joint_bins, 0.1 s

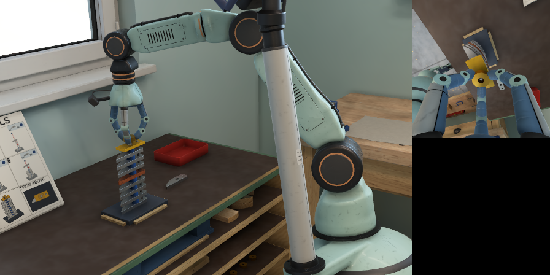R joints -35 19 73 -6 79 76, 438 293 234, -1 0 -100, 77 -64 -1, 26, tips 0 -22 146, 17 12 146, -18 11 145. Torso joints 161. Base. Camera -809 1021 707, 74 -59 -32, -63 -77 -4

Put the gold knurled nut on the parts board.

128 128 127 128 128 86 21 128 128 128 128 128 128 128 128 128 128 128 128 128
